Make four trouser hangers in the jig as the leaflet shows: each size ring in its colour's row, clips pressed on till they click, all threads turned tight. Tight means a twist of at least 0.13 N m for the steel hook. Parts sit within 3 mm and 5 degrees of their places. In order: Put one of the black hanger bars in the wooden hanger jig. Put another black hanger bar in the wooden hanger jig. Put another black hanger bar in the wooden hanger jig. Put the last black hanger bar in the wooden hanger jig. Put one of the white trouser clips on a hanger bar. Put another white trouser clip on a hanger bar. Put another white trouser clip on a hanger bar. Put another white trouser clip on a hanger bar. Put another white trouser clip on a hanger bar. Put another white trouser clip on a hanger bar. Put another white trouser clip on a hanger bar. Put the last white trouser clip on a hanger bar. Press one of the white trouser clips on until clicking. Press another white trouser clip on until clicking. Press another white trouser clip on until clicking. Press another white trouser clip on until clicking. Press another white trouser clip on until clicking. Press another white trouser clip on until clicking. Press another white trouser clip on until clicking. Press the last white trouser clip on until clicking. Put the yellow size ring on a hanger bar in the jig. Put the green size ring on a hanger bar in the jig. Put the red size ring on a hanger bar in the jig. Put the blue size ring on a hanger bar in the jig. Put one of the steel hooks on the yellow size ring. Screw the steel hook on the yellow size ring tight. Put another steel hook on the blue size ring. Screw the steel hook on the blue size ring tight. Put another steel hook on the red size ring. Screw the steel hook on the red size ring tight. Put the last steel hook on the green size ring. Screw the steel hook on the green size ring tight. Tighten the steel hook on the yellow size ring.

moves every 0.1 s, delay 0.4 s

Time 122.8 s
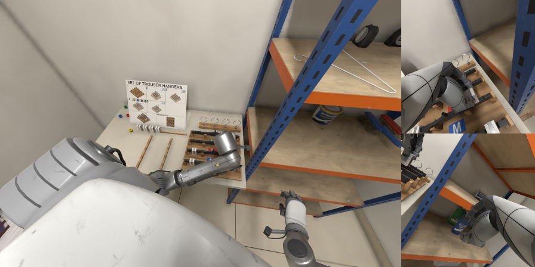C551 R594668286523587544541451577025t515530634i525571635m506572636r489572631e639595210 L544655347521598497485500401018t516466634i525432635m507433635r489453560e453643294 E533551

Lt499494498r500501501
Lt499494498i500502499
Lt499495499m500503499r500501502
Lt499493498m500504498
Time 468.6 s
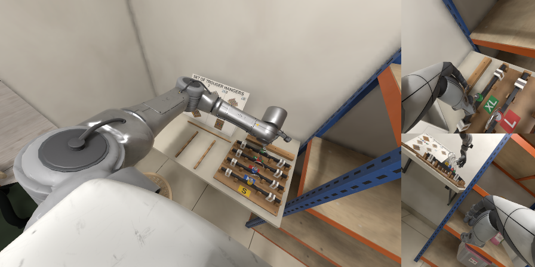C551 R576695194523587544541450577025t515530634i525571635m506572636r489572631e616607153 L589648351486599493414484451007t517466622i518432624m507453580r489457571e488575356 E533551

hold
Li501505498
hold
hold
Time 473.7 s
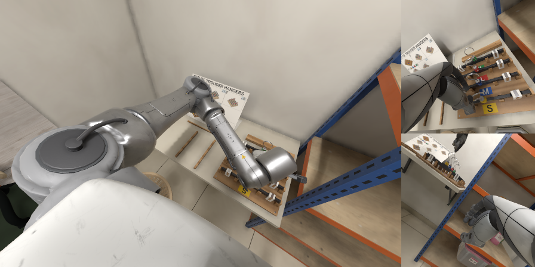C551 R576695194523587544541450577025t515530634i525571635m506572636r489572631e616607154 L560639308496599486474486405006t517465622i518434624m507453580r489457571e494574354 E533551

L499505498
L499510498
L499513499
L499514500
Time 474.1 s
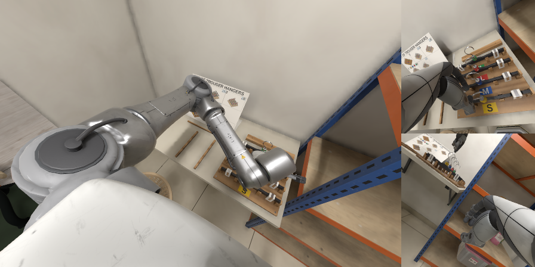C551 R576695194523587544541450577025t515530634i525571635m506572636r489572631e616607154 L560639308496599486474485405006t517465622i518434624m507453580r489457571e494573354 E533551

L498513500
L498510500500502500500
L499506499499511500500
L499502500500522499500e492487508
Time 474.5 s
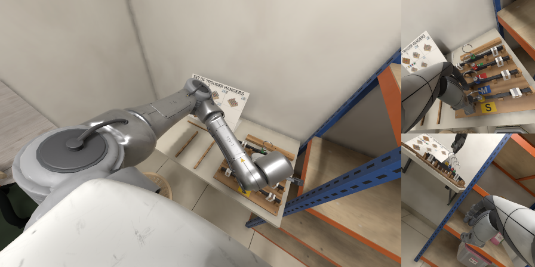C551 R576695194523587544541451577025t515530634i525571635m506572636r489572631e616607154 L560644307496599486474485405006t517465622i518433624m507453580r489457571e494576353 E533551

L499500500500534499500
L500499500500545500500e482472515
L500499500499550500500
L500499500499551499500e481468513
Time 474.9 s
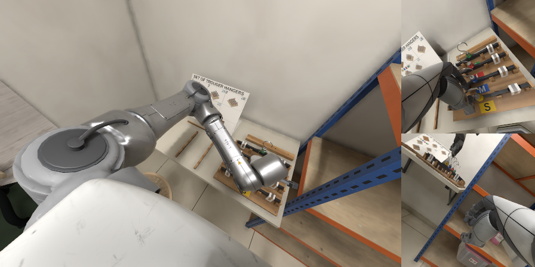C551 R576695194523587544541451577025t515530634i525571635m506572636r489572631e616607154 L560648307494599486464485408006t517465622i518434624m507453580r489457571e493578353 E533551

L500499499499551499500
L500498499499549499500e493465507
L499498499499540499500
L499497499499529499500
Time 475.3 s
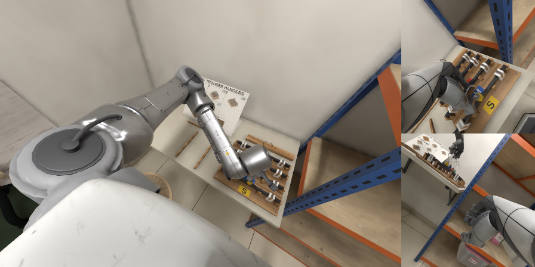C551 R576696194523587544541450577025t515530634i525571635m506572636r489572631e616607154 L560649307486599493415484449006t517465622i518434624m507453580r489457571e487568358 E533551

L500497499499517500500
hold
Li501503499
hold
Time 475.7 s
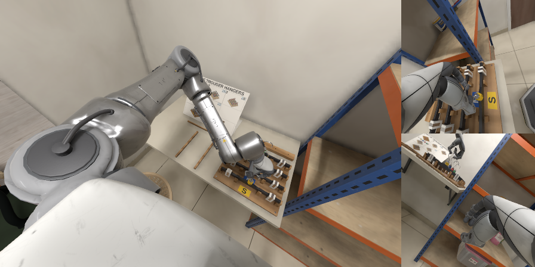C551 R576695194523587544541451577025t515530634i525571635m506572636r489572631e616607153 L560648308485599502402485509007t517465622i518432624m507453580r489457571e484554361 E533551

L499499499500499500500i501504498
L498499499500488500500
L498499499500476500500i501504498e495521500
L498497500500469500500
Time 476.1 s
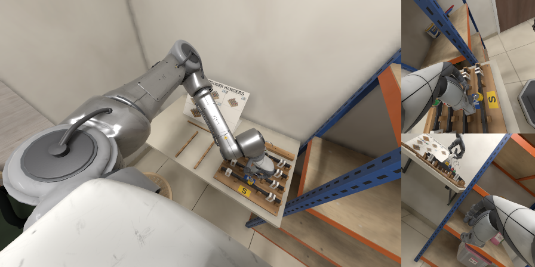C551 R576695194523587544541450577025t515530634i525571635m506572636r489572631e616607153 L561648308485599503403485518007t517465622i518431625m507453580r489457571e485550361 E533551

L498494500500469500500e501518498
L498489500500475499500e505508497
L498484500501483500500i499499501e503498500
L498480500501491500500i499498501e504489500
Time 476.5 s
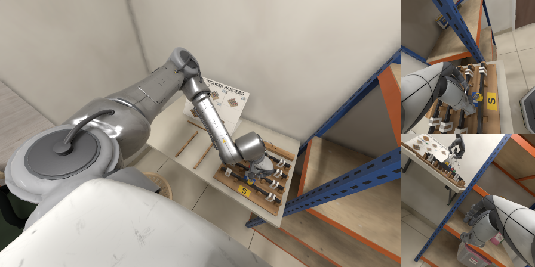C551 R576695194523587544541451577025t515530634i525571635m506572636r489572631e616607153 L560648307485599499401485494006t517465622i519434623m507453580r489457571e483555361 E533551

L498480500
L498487500
hold
hold
